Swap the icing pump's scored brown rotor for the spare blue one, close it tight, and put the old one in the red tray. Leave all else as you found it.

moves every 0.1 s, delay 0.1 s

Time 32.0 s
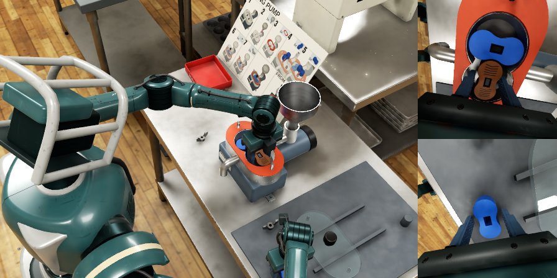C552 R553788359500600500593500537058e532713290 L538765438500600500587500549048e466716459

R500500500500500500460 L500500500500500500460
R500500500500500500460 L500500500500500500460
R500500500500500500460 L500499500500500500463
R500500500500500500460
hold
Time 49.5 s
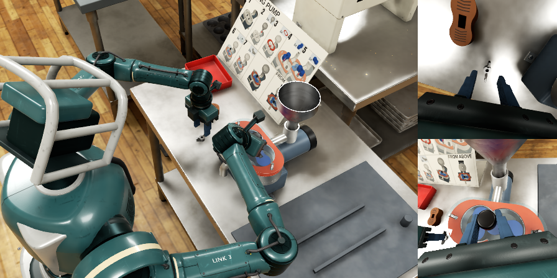C552 R538753446545570555578500437033e535717344 L495780478500600500565500424042e421723491

hold
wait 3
R500500500500500500523
hold
hold
hold
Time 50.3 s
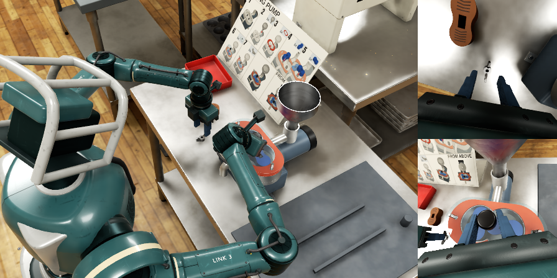C552 R538753446545571555578500437042e535717344 L495780478500600500565500424042e421723491

hold
hold
R498498498
R496493495
R494485487499500501500
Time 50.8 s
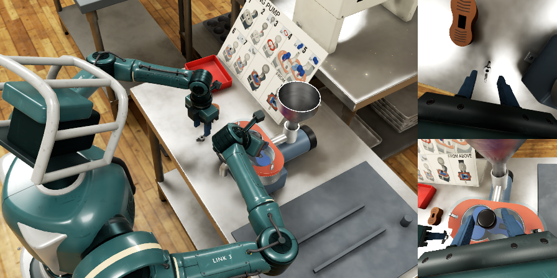C552 R537752445545571555578500437056e535717344 L495780478500600500565500424042e421723491

R491478476498501502500
R495479464496503505486
R505489453493506508500
R515498447490507511500
R518502445489508513500
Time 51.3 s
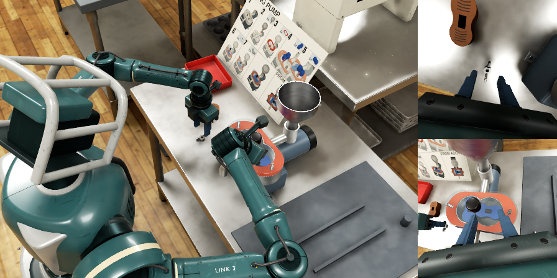C552 R536744428541578547574502433042e538712334 L495780478500600500565500424042e421723491

R517505447489508513500
R516511451489508513500
R514519458489509513500e499500475
R512528466488509514500e499503483
R508536474488508514500
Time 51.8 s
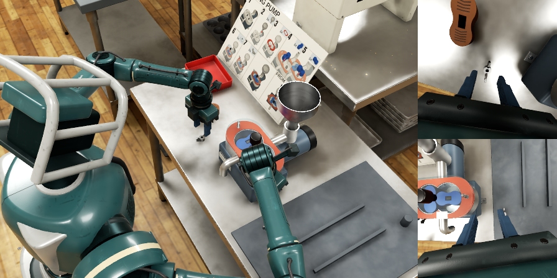C552 R544749403526593526562504422042e539711316 L495780478500600500565500424042e421723491

R506544482488508513500
R504546488489508512500
R503548490490508512500
R503541492491507510500
R502528494494505507500
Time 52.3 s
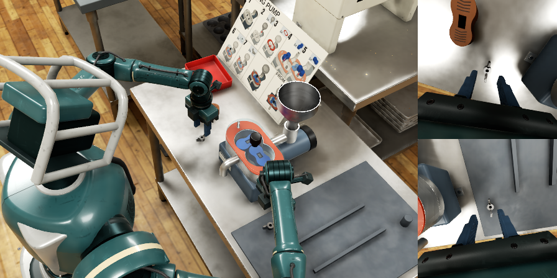C552 R546773394505600504549501413042e538718317 L495780478500600500565500424042e421723491

R500516497497503504500
R500506499
hold
R500500500500500500500
R500500500
R500503500 L500503500
R500509501500501500500 L500509500500498500500
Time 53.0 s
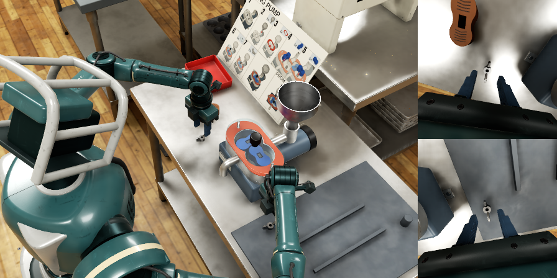C552 R547779393500600500546500411042e537721319 L495780478500600500565500424042e421723491

R499515501 L499516500
R499518501 L499519499500498500500
R500518500 L499519499
R500517500 L500517500
R500512500 L500513500
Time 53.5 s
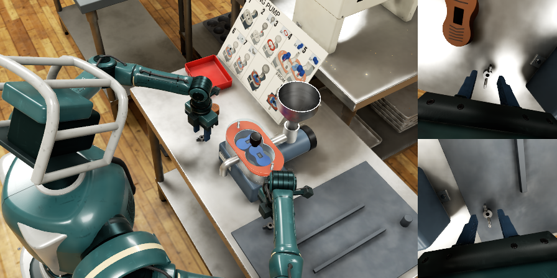C552 R546786394500600500545500411042e537724320 L495788478500600500567500426042e421726490

R500506500
hold
hold
R500500500500501500493 L500500500500500500493
hold
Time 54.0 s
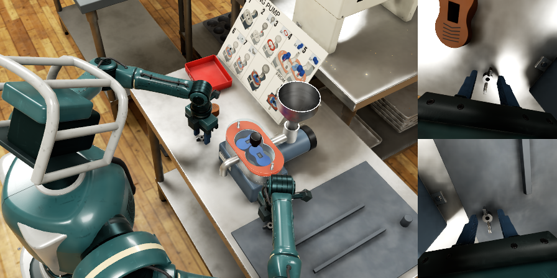C552 R546789394500600500545500411042e536726320 L495791478500600500567500426042e421727489

L500500500500500500493
R500499500500499500493
L500500500500500500493
R500500500500500500493
L500500500500500500493
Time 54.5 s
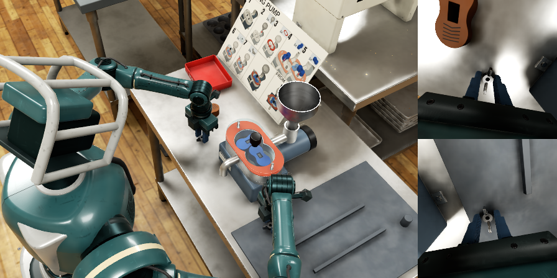C552 R546789394500600500545500411028e536726320 L495791478500600500567500426023e421727489

R500500500500500500493
L500500500500500500493
hold
hold
R500500500500500500493
R500500500500500500504
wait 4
R500493500 L500494500
R500483500 L500485500
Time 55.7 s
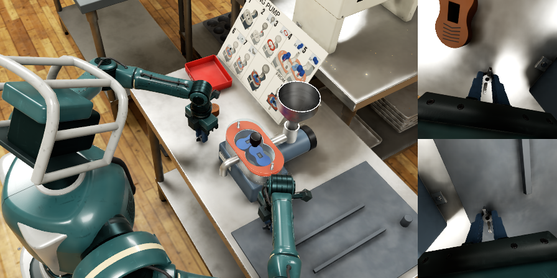C552 R546789394500600500545500411019e536726320 L495791478500600500567500426019e421727489

R501467500500501500500 L500471500
R500456500 L500461500
R500448500500501500500 L500453500500501500500
R499446500500502500500 L500451500500502500500
R500445502500503501500 L500449500500502500500
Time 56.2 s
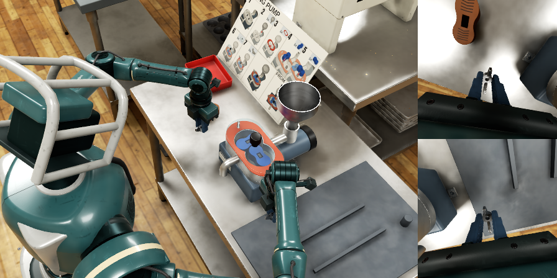C552 R546771394500600500544500410019e538719319 L495775478500600500567500425019e421722491

R500447508499503501500 L502449499500502501500e506476503
R500456522499502500500 L508452496500503501500e514476500
R500466537500502500500 L518456492e524482495
R501481547500503500500 L530469486500502500500e535488489
R501493552 L539482481500502500500e541490484
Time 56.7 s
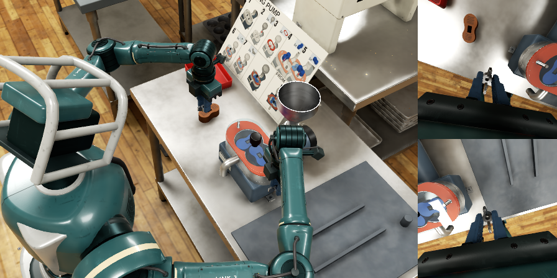C552 R547745405499600500539500408019e539706335 L500748476500600500563500423019e431710490

R501501547500502499500 L544492479501502500500
R501505538 L545497479501502499500
R501509522 L538502482
R500513509 L529506487500501499500
R500510501501500500500 L516510493
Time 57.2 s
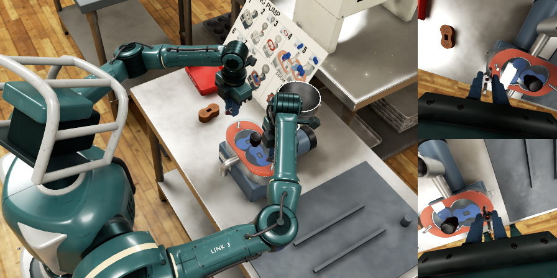C552 R547746423500600499537499407019e534704351 L520745466500600500561500421019e448707481

L506512497
R500500500 L501509500
hold
hold
hold
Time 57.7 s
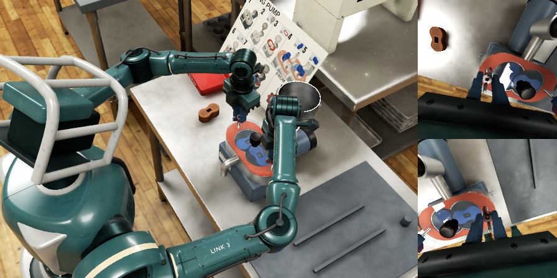C552 R547749424500600500537500407019e534706351 L524749464500600500560500420019e451708478

R500501500 L499501500
R499503500 L499503500
R498505500 L499504500
R499505500 L500505499
R500505500 L500506499
R500506500 L500506500
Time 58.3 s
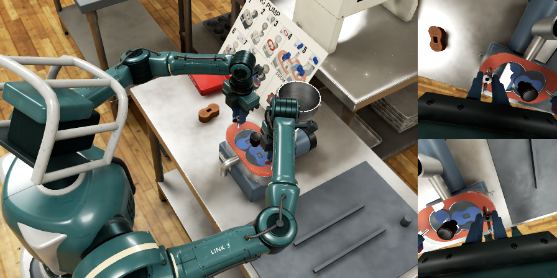C552 R547751424500600500537500407019e534707351 L524751464500600500561500420019e451709478

R500506500 L500505501
R500505500 L500505500
R500504500 L500504500
hold
hold
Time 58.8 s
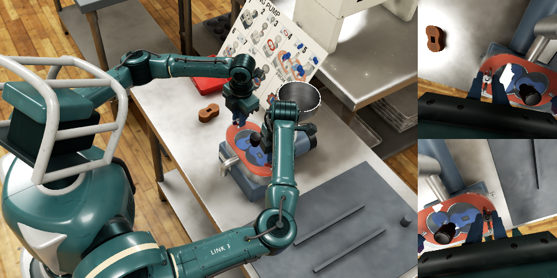C552 R547753424500600500537500407019e534708351 L524753464500600500560500420019e450711478

R500501499500500500515 L500501500500500500515
hold
hold
hold
R500500500500500500526 L499499501500500500526
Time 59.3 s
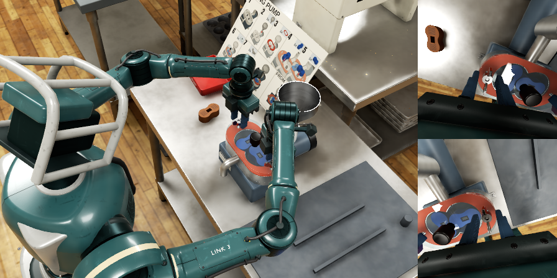C552 R547753424500600500537500407034e534708350 L524754464500600500560500420034e450711478

R502499499 L498499502
R504499497 L496499502
R506498495 L493498503
R508498494 L489498504
R515498493 L482499503
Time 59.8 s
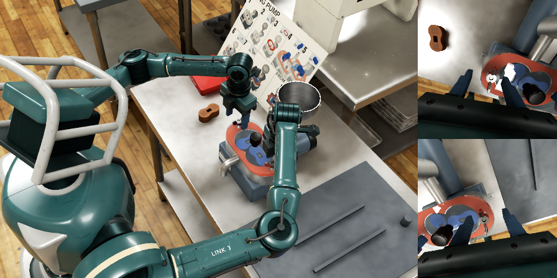C552 R549753422500600500537500407060e534708349 L521753465500600500561500420060e449711480

R521500492 L477500502
R518500485 L479501510
R509500477 L486500520500500501500
R497500475 L497500525
R485501479 L509500523
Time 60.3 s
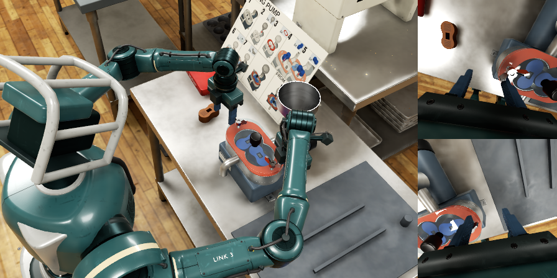C552 R556753414500600500537500407061e536708344 L512753471500600500560500420060e440712485

R477501488 L519500518
R474500498 L525500510
R477500511 L525500496
R484501520 L520500484501500499500e517494488
R498501524 L508500477
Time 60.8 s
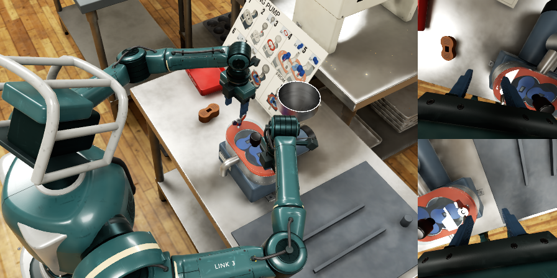C552 R545753413500600500536500407060e538709338 L522753475499600500560500420059e448710481

R510500524 L496500475
R520500517 L485501479
R525500507 L478501486
R525500494 L475501499
R521500484 L476500510
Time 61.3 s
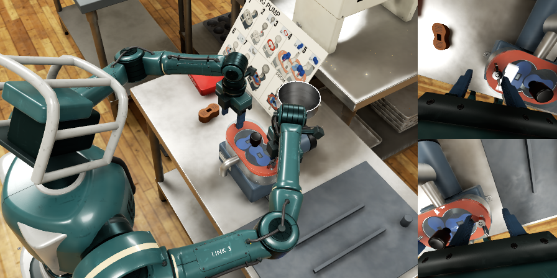C552 R552753421499600500537500407060e535708349 L517753465500600501560500420060e446711482

R509500477 L486500520
R496500475 L498500526
R483500480 L511500524
R477500489 L519500518
R474500500 L525500507
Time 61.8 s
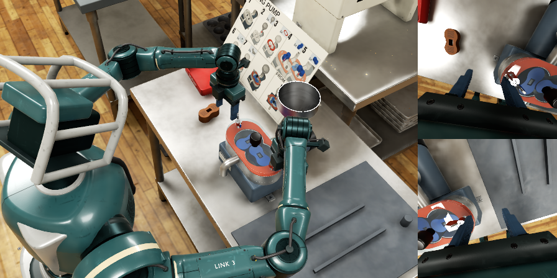C552 R551753411500600500536500407060e538709338 L515753475500600500560500420060e441711485

R476501510 L526500496
R486501520 L518500484
R499501526 L507500476
R511500523 L495500475
R520500516 L485500479
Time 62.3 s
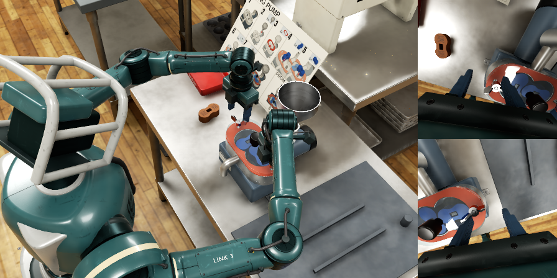C552 R545754418500600500537500407060e536709344 L523753470500600501560501420060e450710479

R526499505 L477501488
R526500495 L473501497
R518500483 L478501511e480500513
R507500476 L488500522e486497509
R494500475 L500500526e496496503
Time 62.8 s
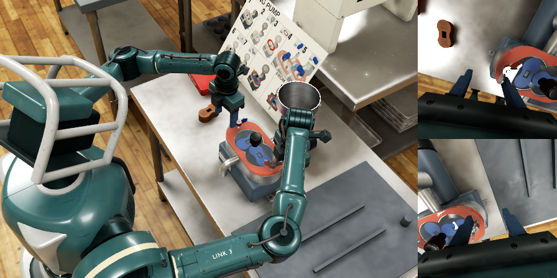C552 R555753417500600500537500407061e536708346 L513754469501600500560500420060e441712484

R483501481 L511500524e507494497
R476501490 L520500516e517494491
R475501499 L525500507
R478500512 L524500493
R487500522 L518500482
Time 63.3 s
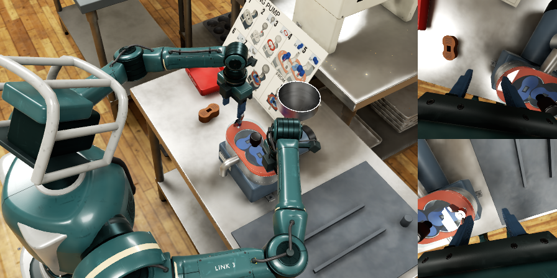C552 R546754411500600500536500407060e538710337 L521754476499600500560500420060e445710482

R499500525 L506500477
R511500523 L494500476
R521500515 L483500480
R526500505 L477501488
R525500492 L475501501
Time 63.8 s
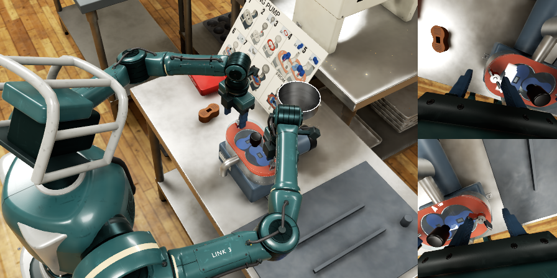C552 R550754421499600500537500407060e535708348 L519754466500600501560500420060e448711480

R519500482 L477501512
R506500476 L489500522
R493500475 L501500526
R482501482 L513500523
R477501490 L520500516
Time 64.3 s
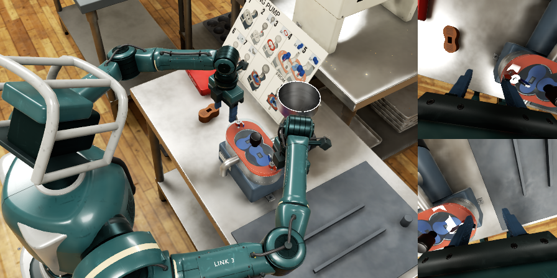C552 R553754411500600500537500407060e537709340 L514754474500600500560500420060e440712485

R475501502 L525500505
R477500513 L525500493
R488500522 L516500481
R501500525 L504500475
R513500522 L492500476
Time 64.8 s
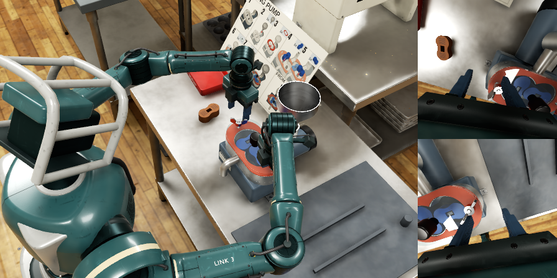C552 R544754416500600500536500407060e537710341 L524754472500600500560501420060e450711479

R521500514 L483500481e488502509
R526500503 L476501490
R526500494 L473501499
R519500488 L479501507
R510500486 L488500511
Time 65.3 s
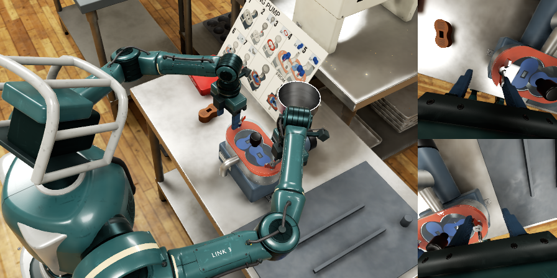C552 R555754419499600500537500407061e535708348 L514754466501600501560500420061e443712484

R505500486 L493500513
R503500486 L495500514
R501500486 L496500515
R500500486 L496500516502497501507
R500500486497500500506
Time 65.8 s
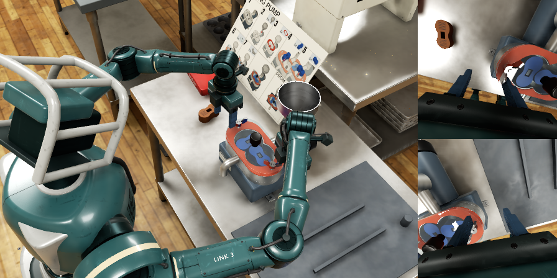C552 R556754417500600503536502407064e536708344 L513754468501600498558498418063e440713485

L496499515
hold
hold
hold
R502499493 L496498509
R504496498 L495495503
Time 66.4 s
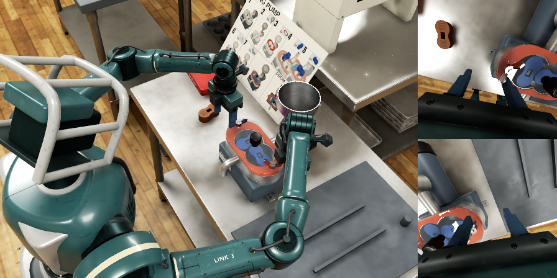C552 R556754417500600503535502406064e537708343 L513754468501600498557498418064e440713485

R505484499 L495481502
R503471497499498499500 L496469505502498499500
R501467486503497495510 L493467515506498494500
R501473473506496490530 L487477526510498489510
R503487464507495486500 L484493530511499487500
